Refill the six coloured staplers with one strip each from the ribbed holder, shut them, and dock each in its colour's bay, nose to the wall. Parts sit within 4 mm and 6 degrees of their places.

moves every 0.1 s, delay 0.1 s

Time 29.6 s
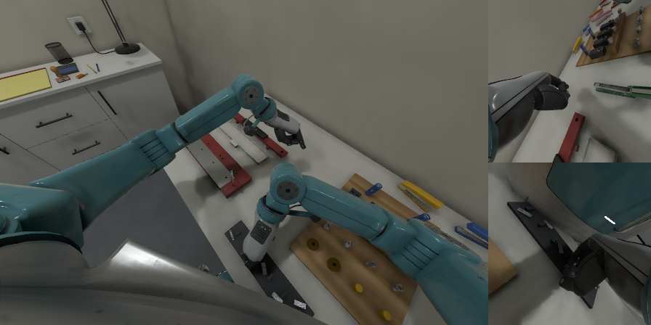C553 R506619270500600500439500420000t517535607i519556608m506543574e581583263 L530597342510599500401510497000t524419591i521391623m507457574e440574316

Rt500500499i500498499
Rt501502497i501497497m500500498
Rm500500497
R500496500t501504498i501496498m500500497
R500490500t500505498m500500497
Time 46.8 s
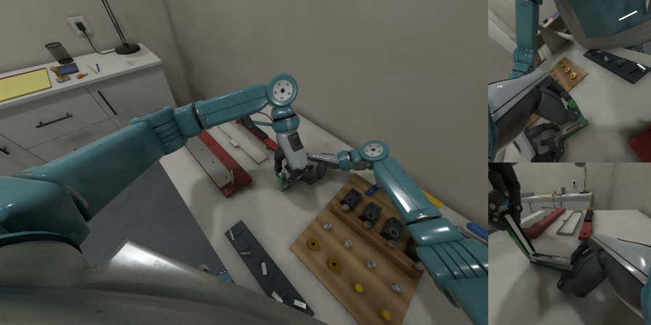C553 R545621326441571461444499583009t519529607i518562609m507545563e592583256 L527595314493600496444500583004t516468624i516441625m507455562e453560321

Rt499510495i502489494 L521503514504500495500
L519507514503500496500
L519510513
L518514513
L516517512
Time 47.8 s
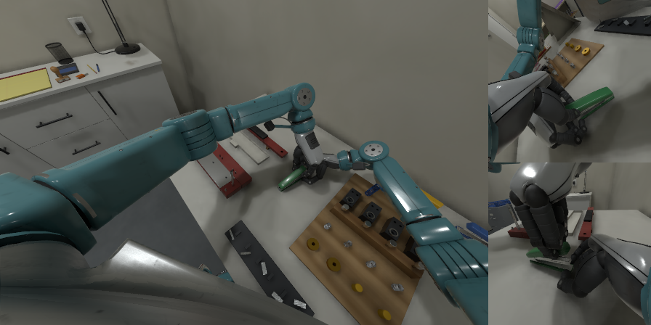C553 R545621327441571461444499583009t519530607i518562608m507545563e592583256 L543608325500600500443500582004t515467624i516441625m507455562e470560316

L502505503e503496500
Le502498501
R500502499499500500500
L500501501
hold
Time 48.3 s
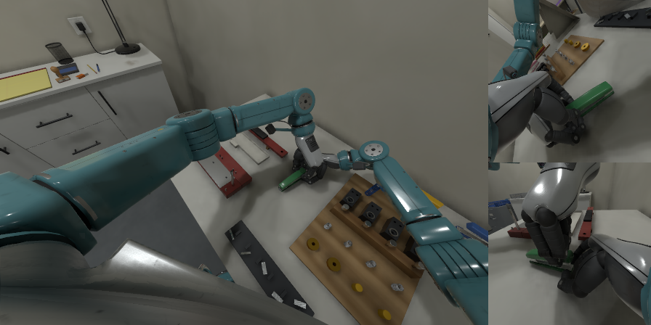C553 R545620327441571461444499583008t518530607i518562608m507545563e592583256 L544610325500600500443500582004t516467624i516440625m507455562e471559316

hold
Rt499505498i501494497
R500501499t501500500i500499500
R500500499t500499500i500501500
R500499499t500498500i500502500
R500499499t500497500i500502500
R501498500t500496500i500502500 L500499501
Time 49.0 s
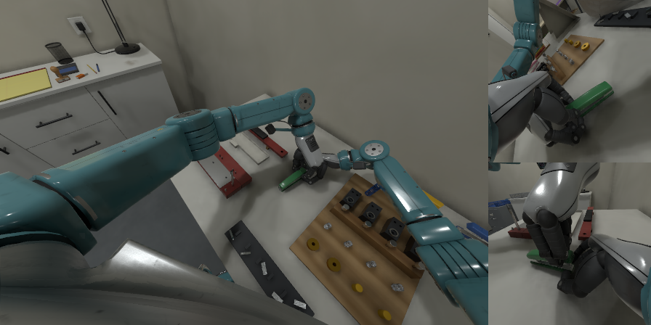C553 R545620326441571460444500583012t518528607i518565609m507545563e592583256 L544610325500600501443499582004t516467624i516440625m507455562e471559316

R506493504t499494501i499507499m500499504 L500490501
R512487508500501501500t499496500m500500506 L500480501500499500500
R515476510499505502500m500500506 L498472504500495500500
R516465510497508503500t499500499i500500499m500500506 L497470509500490500500
R517458512499510502500i500499500m500499505 L496477513500486500500
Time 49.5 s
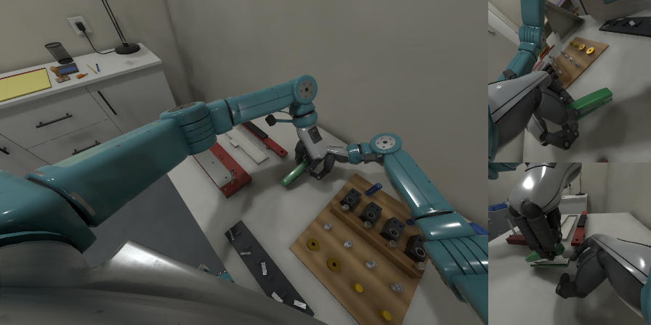C553 R551610330437568463449500586020t517523607i517572608m507544570e595579257 L543599328500600501437499578004t516467624i516440625m507455562e468555318

R518458513501511499500 L496487515499484500500e484493508
R521459516505510494500 L495492515499483500500
R525460518508507490500e517476502 L495492516500483500500
R526460518509506489500 L495492516500483500500
R526460515509507488500 L496492516500482500500
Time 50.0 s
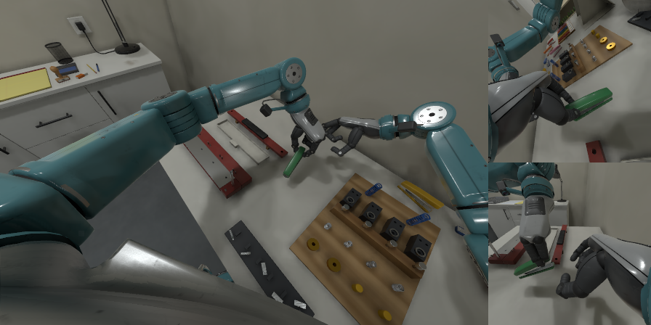C553 R563588339441578480464496593019t516523606i517571608m507543574e603568257 L541594336499600500416499554004t516467624i516440625m507455562e459552322

R526459510508507487500 L495492515500482500500
R526457503506507486500 L495491515500483499500
R524457495504508486500 L495491516500483499500
R522457487502508486500 L495492516500483500500
R520458481500508485500 L496492515500483500500
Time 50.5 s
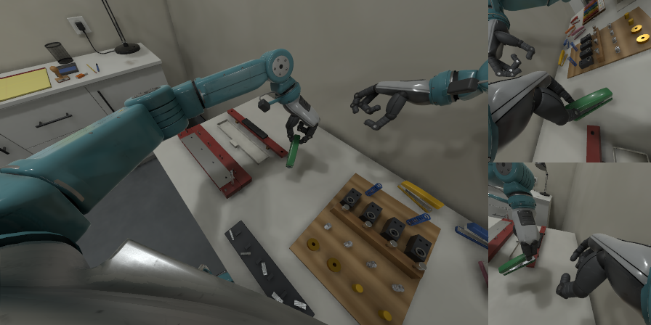C553 R577565340461592496476494597019t516523606i517571608m507543574e612554255 L538589344500600500403500524004t516467624i516440625m507455562e452551324

R519460477499508485500 L496492515500483500500
R518461474499508486500 L496493513500486500500
R518461473499508486500 L497495509500490500500
R517461474499508486500 L499498504500495500500
R517463475500508487500e507471491
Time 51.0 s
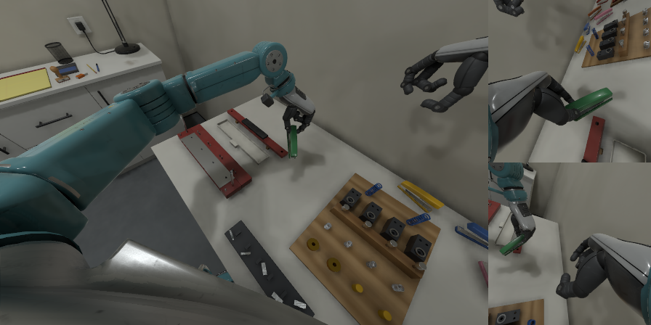C553 R588544326487599499491500600019t516523606i517571608m507543574e618540250 L537586350500600500400500502004t516467624i516440625m507455562e448549325

R514470479500507489500
R510478485500505492500
R505489493500502495500
R501497498
hold
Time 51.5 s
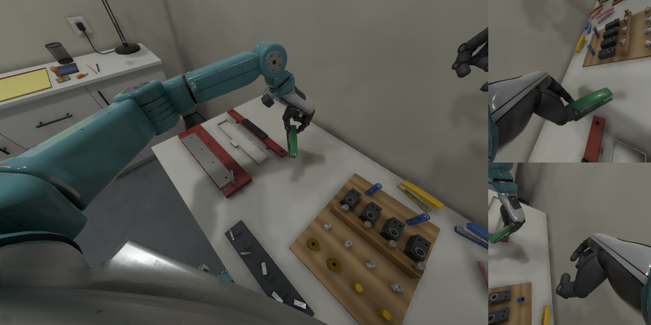C553 R593534320500600500498500600019t516523606i517571608m507543574e619533247 L537587350500600500400500502004t516467624i516440625m507455562e449549325

R500500500
R500499500 L500499500
R500493499e497498503 L500493500e503501497
R499484499e493494506 L500484499501500500500e508502491
R499478499e490489506 L499478499e511498487
R499478499e490486504 L499477499e512493486
R500482500e491487503 L500482500e513491486
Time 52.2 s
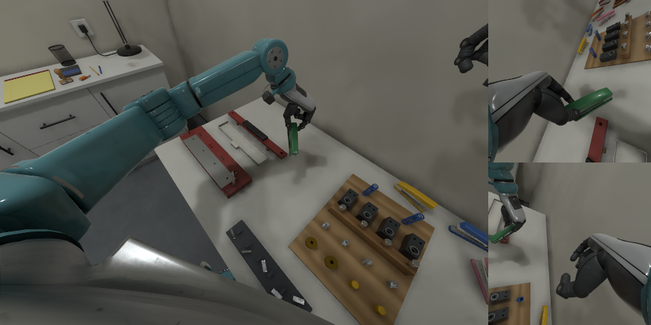C553 R594533322500600500498500600019t516523606i517571608m507543574e617535253 L538585353500600501400500502004t516467624i516440625m507455562e453554323

R501489502e492493504 L501489501499500501500e512496488
R501497502e495501505 L500497500e510504493
hold
L501500501
hold
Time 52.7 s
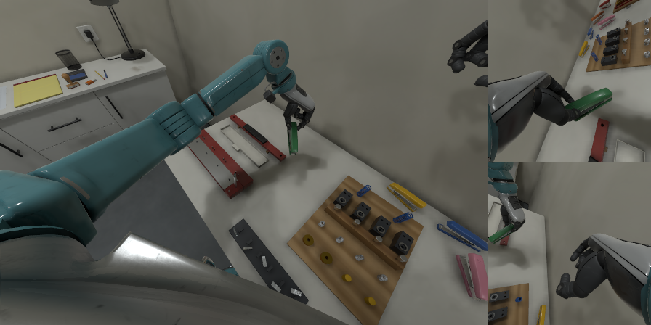C553 R595534324500600500498500600019t516523606i517571608m507543574e615539256 L538587355499600500400499502004t516467624i516440625m507455562e458560321

hold
B499500498
B497498491
B494495478
B489493464
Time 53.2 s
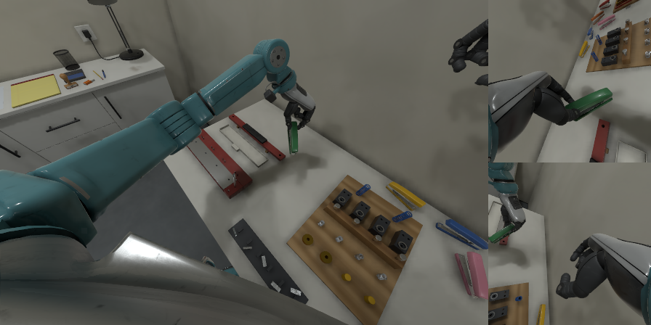C553 R595534324500600500498500600019t516523606i517571608m507543574e616539254 L539587355500600500400500502004t516467624i516440625m507455562e460559321

B485491452
B482489442
R500500499 B480487435
B479486431
Lt503484495 B479486429
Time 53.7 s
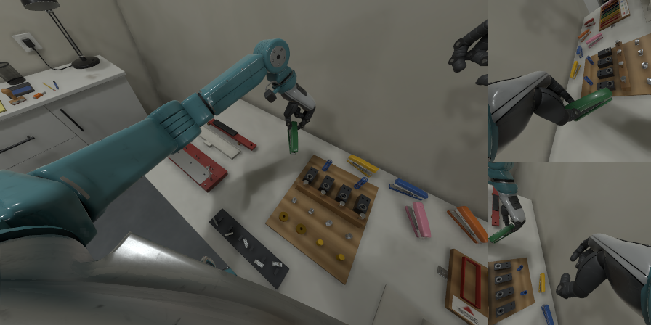C553 R595534324500600500498500600019t516523606i517571608m507543574e617539251 L538587355499600500400499502004t516467624i516440625m507455562e462559321

B479487430
B479488434
B481489440
B485490449
B488492460
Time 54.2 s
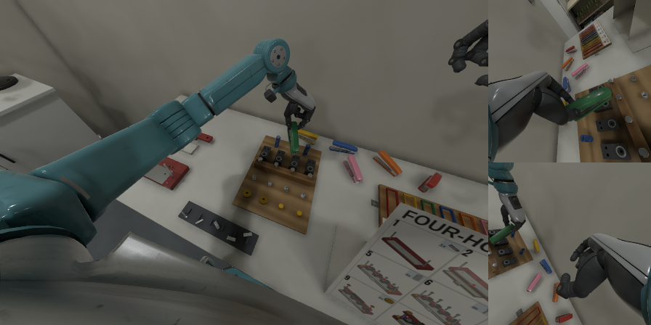C553 R595534324500600500498500600019t516523606i517571608m507543574e616539253 L538586355499600500400499502004t517467624i516441625m507455562e460559321

B492495473
B496498487
B501499493
B505497487
B508494473
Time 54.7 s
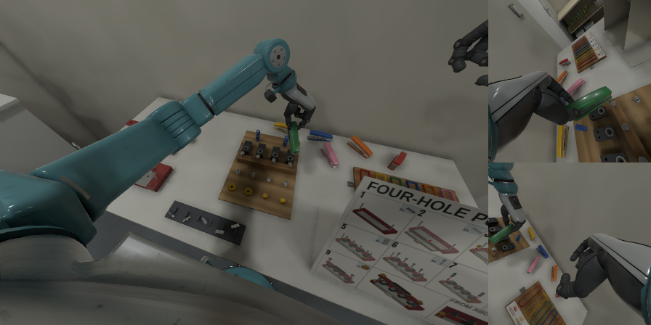C553 R595534324500600500498500600019t516523606i517571608m507543574e616539255 L539587355499600500400499502004t517467624i516441625m507455562e460559322

B511490459
B514488447
B517486439
B519485433
B519484429
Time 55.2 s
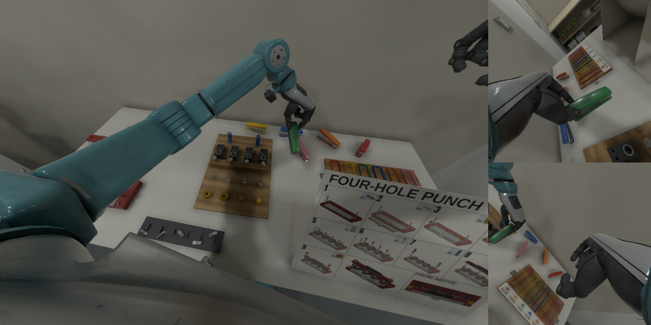C553 R595534324500600500498500600019t516523606i517571608m507543574e618539253 L539587355499600500400499502004t517467624i516441625m507455562e463559323

Lt501483494 B519483429
B519484431
B517486436
B515487443
B513489453
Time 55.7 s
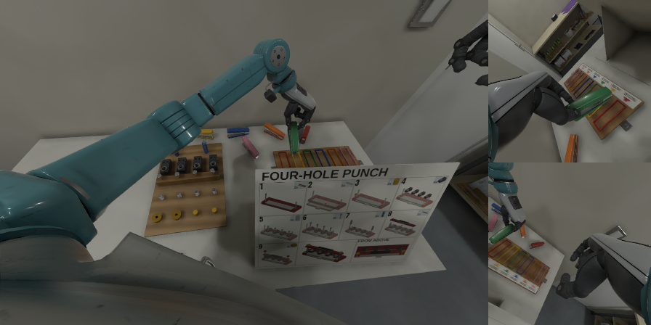C553 R595534324500600500498500600019t516523606i517571608m507543574e617539254 L538587355499600500400499502004t517467624i516441625m507455562e461559322

B510493465
B506496479
B502498492
hold
hold
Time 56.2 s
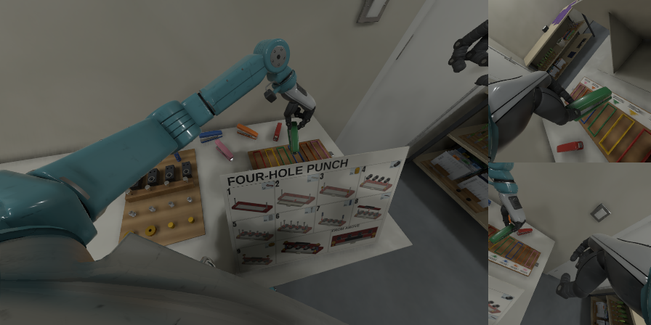C553 R595534324500600500498500600019t516523606i517571608m507543574e615539256 L538587355499600500400499502004t517467624i516441625m507455562e458559321

hold
hold
hold
hold
L499506503500497500500
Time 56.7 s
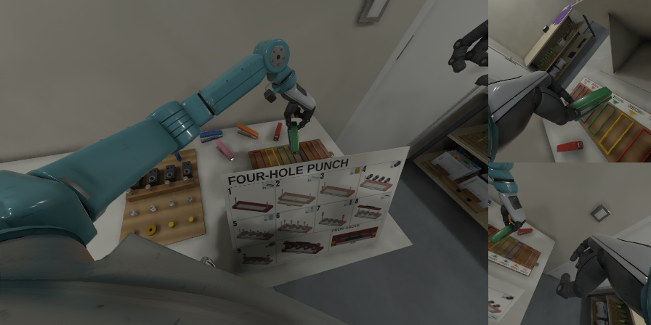C553 R595534324500600500498500600019t516523606i517571608m507543574e615539256 L538587355499600500400499502004t517467624i516441625m507455562e458559321

L498513507500493500500
L496520510500488500500t500484495i503518493
L495523512500486500500
L496520511500488499500
L498515508500491499500
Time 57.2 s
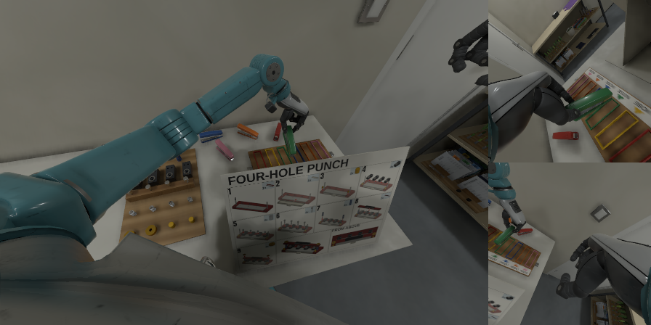C553 R595534324500600500498500600019t516523606i517571608m507543574e615539256 L537596360500600500402500482004t515467624i516441625m507455562e455565320

L499508504500495500500
L499504501
L500501501501499500500
hold
hold
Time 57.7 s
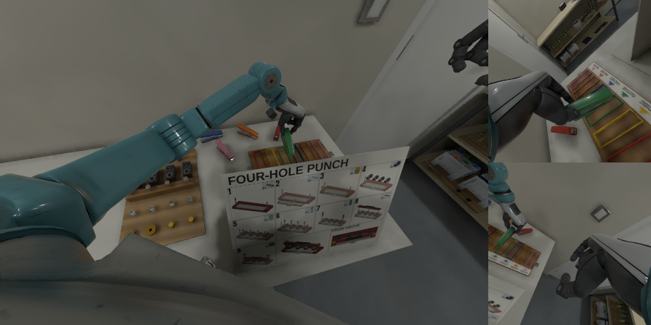C553 R595534324500600500498500600019t516523606i517571608m507543574e615539256 L536599361500600500403500477004t515467624i516441625m507455562e455566319

hold
L501510499500499500500t502483494
L503521499499498500500
L504529499499497500500
L504529499500497500500
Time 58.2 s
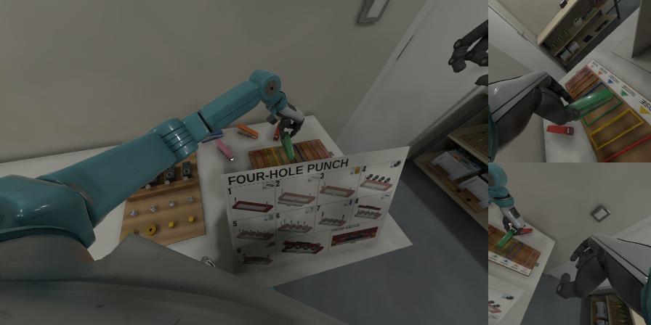C553 R595534324500600500498500600019t516523606i517571608m507543574e615539256 L537606361500600499403500475004t515467624i516441625m507455562e456569318

L503524499
L501516500
L499513501
L499512502
L499512503
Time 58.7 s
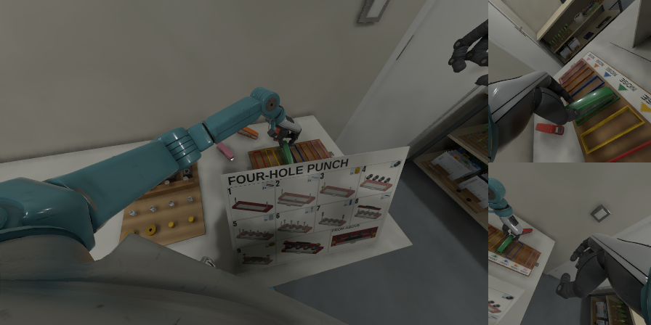C553 R595534324500600500498500600019t516523606i517571608m507543574e615539256 L538616361500600500404500473004t515467624i516441625m507455562e457573315

L499511503
L500506503
L500503503
L499502504
L499501504
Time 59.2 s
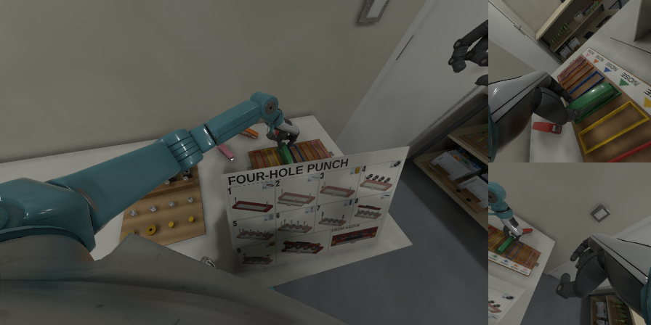C553 R595534324500600500498500600019t516523606i517571608m507543574e615539256 L538619363500600500404500473004t515467624i516441625m507455562e458573315

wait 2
L499501502
hold
Lt502487496i502513495
L499500502t500496499i500504499
L499499502t500501500i500499500
L499498501i500499500
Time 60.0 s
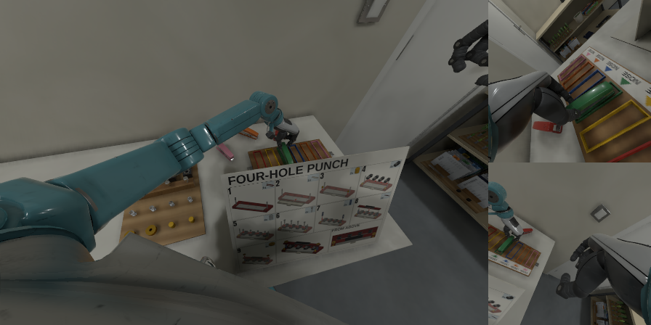C553 R595534324500600500498500600019t516523606i517571608m507543574e615539256 L538619364500600499404500474006t516469624i516440625m507455562e458572315

L499497501500499500500t500502500i500498500
L500494500t500502500i500498500
L501488500t500506500i500494500m500500502
L500480500t499508500i499491500m500501506
L500474500m500502507
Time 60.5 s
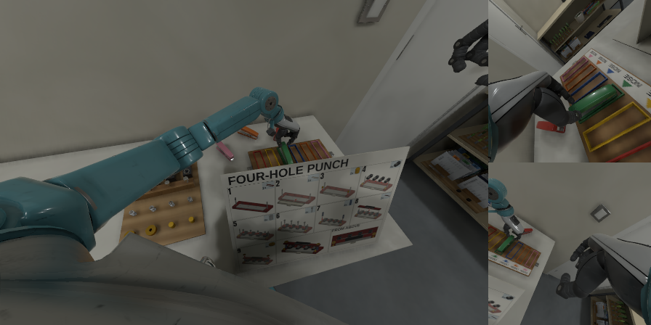C553 R595534324500600500498500600019t516523606i517571608m507543574e615539256 L537613364500600500404500473015t516475624i516433626m507456565e457571316

L500476500m499501507
L500481500m499500506
L500490500i500499500
hold
hold
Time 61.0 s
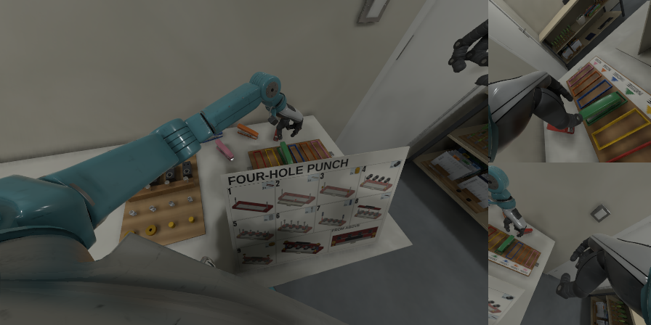C553 R595534324500600500498500600019t516523606i517571608m507543574e615539256 L537605364500600499404500473021t515478624i515428626m506457574e457568318

hold
Rt501500501i500501502
Rt501495508i498508510 Lm500500501
Rt503483516i498521516
Rt499472516i499527513
Rt500472508i501521505
Rt497482500i501511500
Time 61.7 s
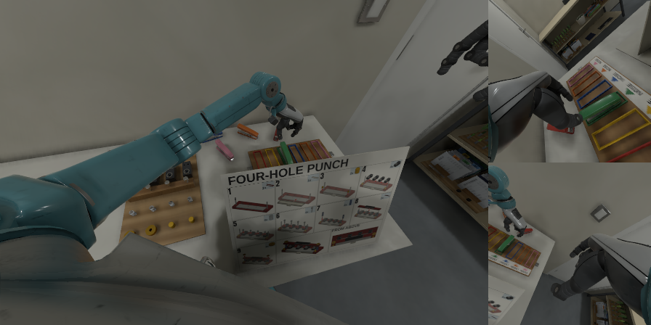C553 R595534324500600500498500600061t517496625i515600625m507543574e615539256 L537605364500600499404500473021t515478624i515428626m506457574e457568318

Ri501505499
Rt498497499
hold
Lt500501500i500499500
Lt500508502i499490502
Lt499520502i499479501
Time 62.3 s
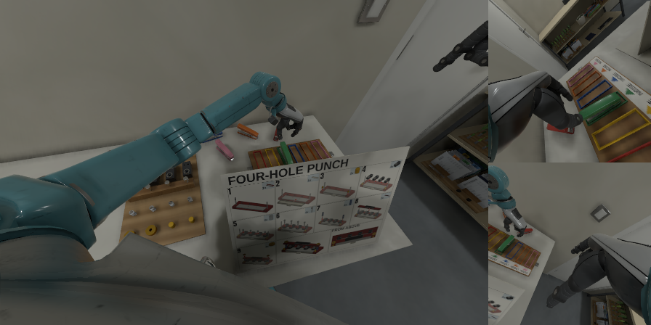C553 R595534324500600500498500600071t515488623i516605624m507543574e615539256 L537605364500600499404500473025t515480625i515424626m506457574e457568318

Lt500528500i500475499
Lt501525497i501478496
Lt501515497
Lt500507498
hold
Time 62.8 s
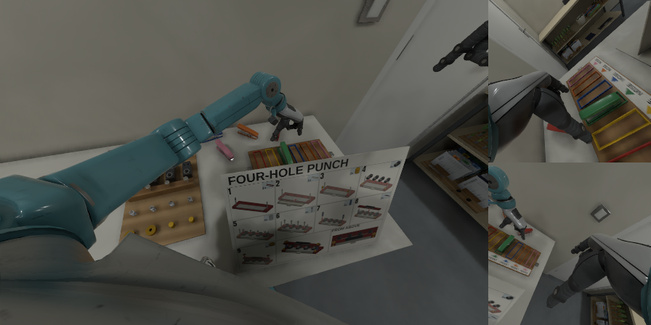C553 R595534324500600500498500600071t515488623i516605624m507543574e615539256 L537605364500600499404500473069t516511623i516399625m506457574e457568318

hold
B500500502
B500498507
B499496514
B499495522
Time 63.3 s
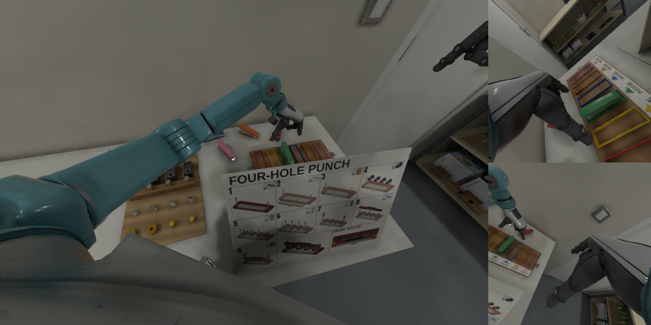C553 R595534324500600500498500600071t515488623i516605624m507543574e615539256 L537605364500600499404500473070t515512623i516399625m506457574e457568318

B499493529
B499491536
B499490542
B498488548
B498487554
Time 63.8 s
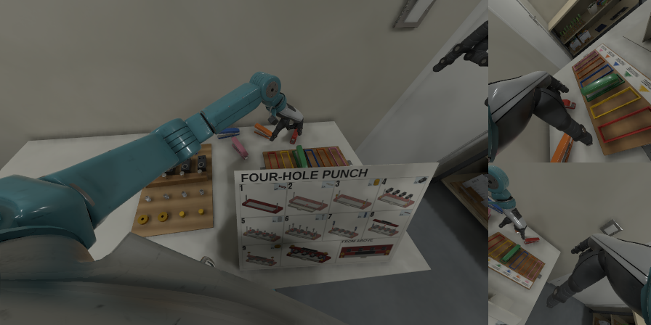C553 R595534324500600500498500600071t515488623i516605624m507543574e615539256 L537605364500600499404500473070t515512623i516399625m506457574e457568318

B498486560
B499484564
B499483568
B498482572
B498482576
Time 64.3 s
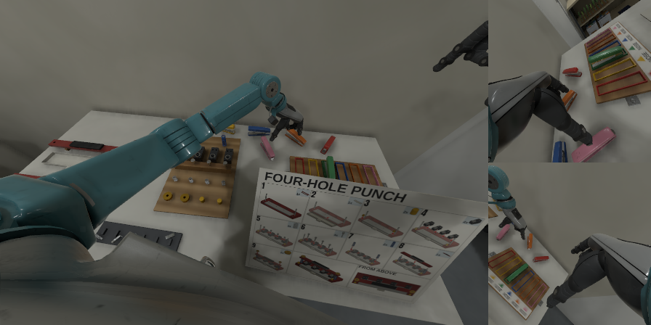C553 R595534324500600500498500600071t515488623i516605624m507543574e615539256 L537605364500600499404500473070t515512623i516399625m506457574e457568318

B498481578
B498480579
B498480580
B498480581
B498480581
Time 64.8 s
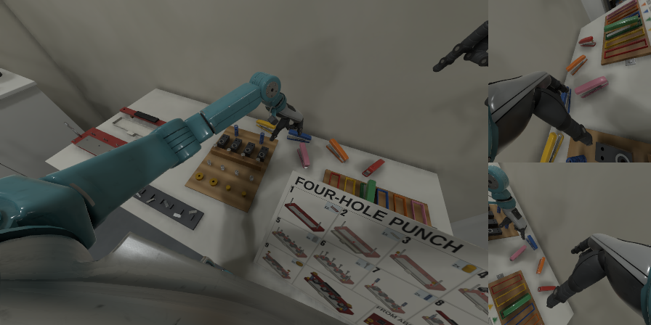C553 R595534324500600500498500600071t515488623i516605624m507543574e615539256 L537605364500600500404500473070t515513623i516399625m506457574e457568318

B499481580
B499481578
B498482575
B498482572
B498483569
